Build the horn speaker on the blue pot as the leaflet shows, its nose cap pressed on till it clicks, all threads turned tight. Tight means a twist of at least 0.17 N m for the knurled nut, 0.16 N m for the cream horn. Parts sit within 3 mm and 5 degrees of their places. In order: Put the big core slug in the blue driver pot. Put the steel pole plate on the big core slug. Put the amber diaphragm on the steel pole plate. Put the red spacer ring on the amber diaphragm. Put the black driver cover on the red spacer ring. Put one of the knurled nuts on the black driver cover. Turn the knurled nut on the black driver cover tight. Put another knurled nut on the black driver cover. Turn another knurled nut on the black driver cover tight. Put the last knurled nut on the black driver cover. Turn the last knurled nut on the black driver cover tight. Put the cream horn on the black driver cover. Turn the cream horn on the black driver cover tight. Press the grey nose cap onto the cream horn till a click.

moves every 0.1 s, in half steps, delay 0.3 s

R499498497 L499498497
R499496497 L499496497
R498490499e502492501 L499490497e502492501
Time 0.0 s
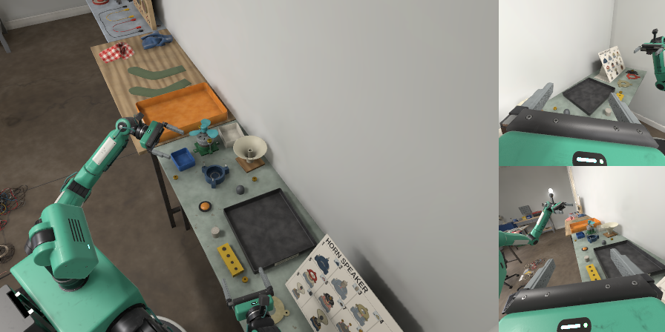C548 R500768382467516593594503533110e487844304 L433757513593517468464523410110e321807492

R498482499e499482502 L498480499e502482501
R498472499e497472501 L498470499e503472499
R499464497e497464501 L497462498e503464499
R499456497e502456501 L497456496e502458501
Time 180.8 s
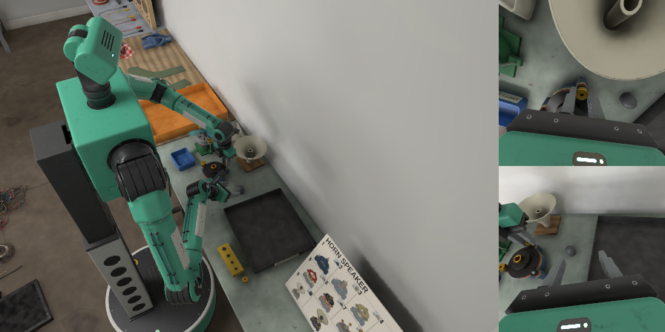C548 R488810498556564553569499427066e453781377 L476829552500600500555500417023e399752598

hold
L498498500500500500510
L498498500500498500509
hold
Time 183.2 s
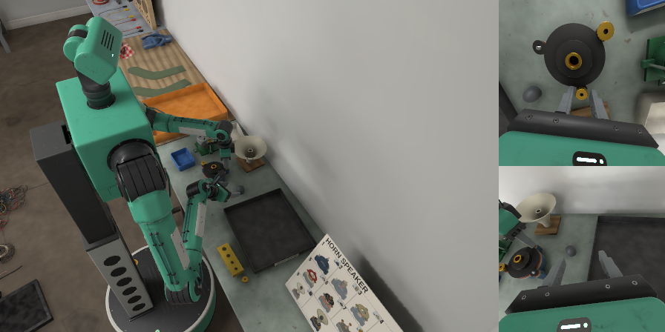C548 R488810498556564552569499428066e453781377 L476829552500600499468501595032e385778570

L498498500502384500500
L498498498502386500500
L498498498502386500500e505520420
L498498500502384498500
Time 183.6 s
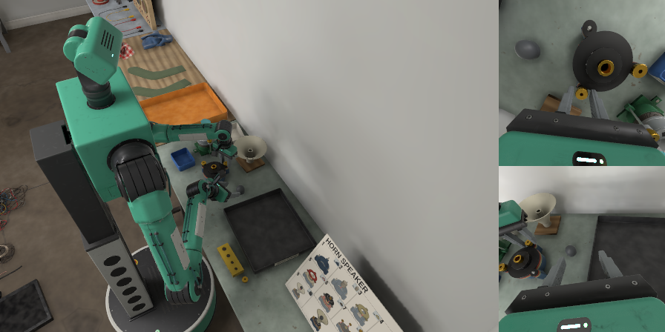C548 R488810498556564553569499427066e453781377 L476829552500600499408500540032e384785554

L500498500502386498500
L498498500500386500500
L498498500500384500500e524504412
L498500500502386500500
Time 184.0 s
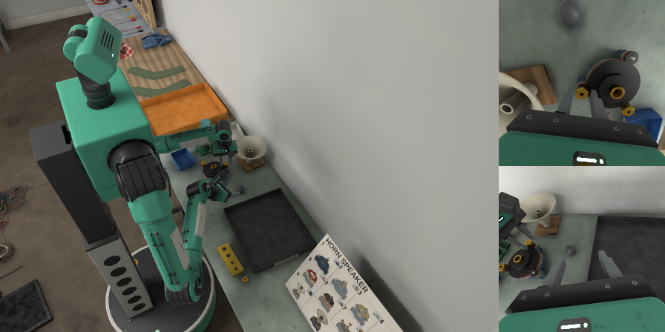C548 R488810498556564553569499427066e453781377 L476829552500600500408500460032e386789536

L500498500502386500500e529494423
L498498500500394500500e521492448
L498498500500430500500e509496479
hold
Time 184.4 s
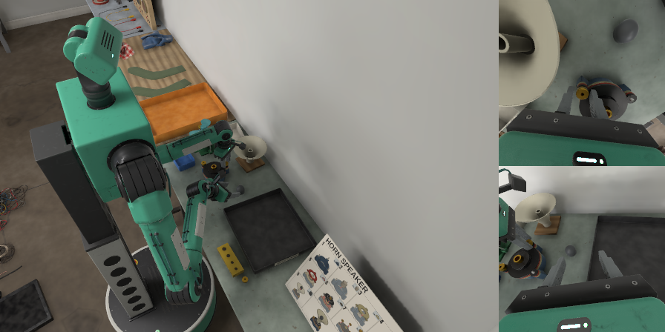C548 R488810498556564553569499427066e453781377 L476829552500600500467500405032e391789518

L498498502502496500500
hold
L500498500500502500469
hold
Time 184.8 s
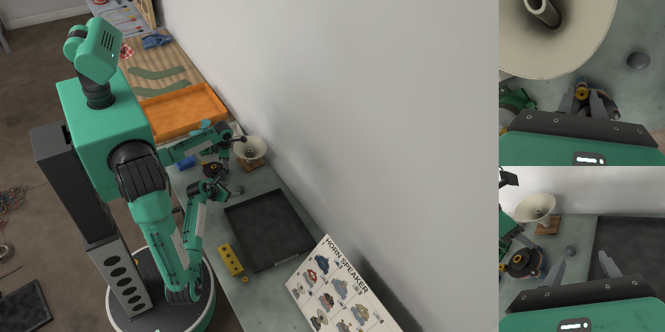C548 R488810498556564553569499427066e453781377 L476829552500600500498500400032e392788515

hold
hold
L498498502500524498500
L500498502500568498500
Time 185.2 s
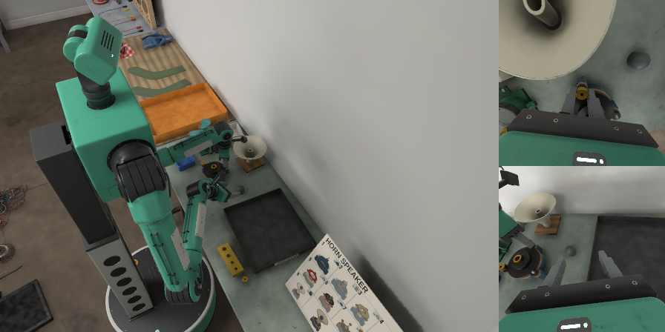C548 R488810498556564553569499427066e453781377 L476829552500600500497500400023e392788515

L500498500500604498500e475506583
L500498500500616500500
L500498500500616500500
L500498500500616498500e481492594
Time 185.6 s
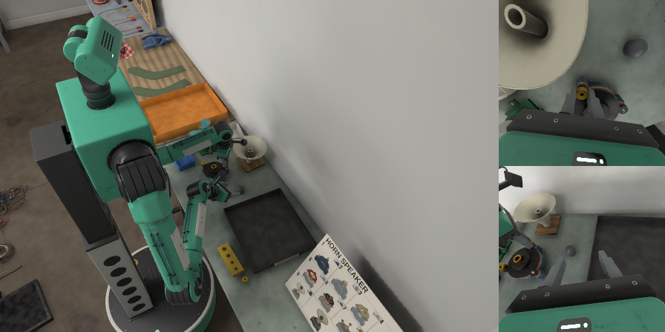C548 R488810498556564553569499428066e453781377 L476829552500600500457500409023e389789524

L498498500500620498500
L498498500500618500500
L498498498500618500500
L498498498500618500500e500472591
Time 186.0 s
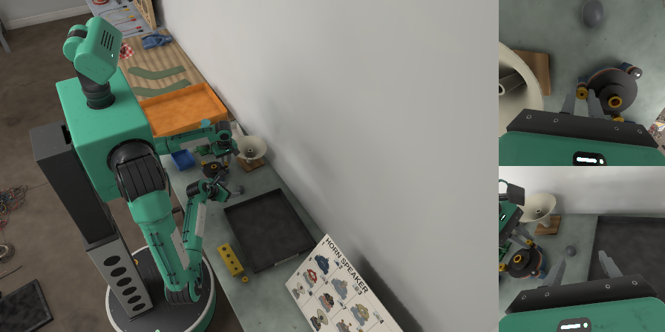C548 R488810498556564553569499428066e453781377 L476829552500600500405500470023e385788543

L498498498500620500500
L498498498500620500500
L498498498500618500500
L498498498500616500500
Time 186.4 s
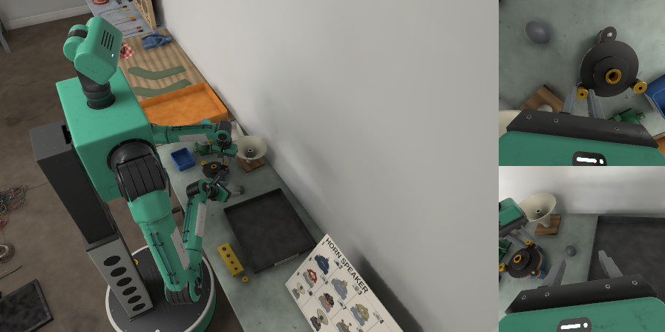C548 R488810498556564553569499428066e453781377 L476829552500600500420500560023e384782561

L496498497500614500500
L496498497500618500500
L496498499500616500500
L496498499500616500500
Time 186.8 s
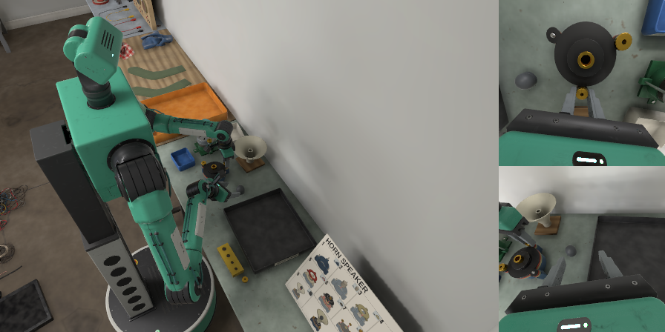C548 R488810498556564553569499428066e453781377 L476829552500600500481500598023e386775575

L496498499500616500500
L496498499500616500500
L496498499500616500500
L496498499500616500500
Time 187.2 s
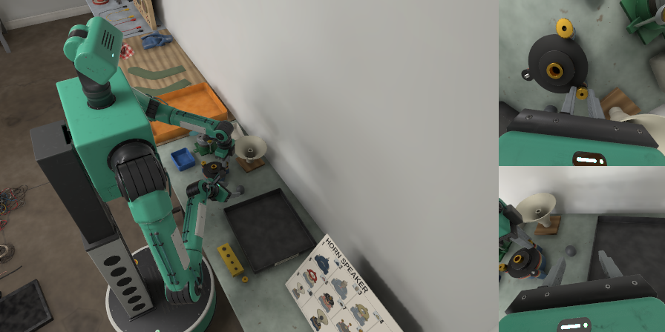C548 R488810498556564553569499427066e453781377 L476829552500600500560500580023e390767585

L496498499500616500500
L496498499500616500500
L498498500502616500500
L498498500502618500500
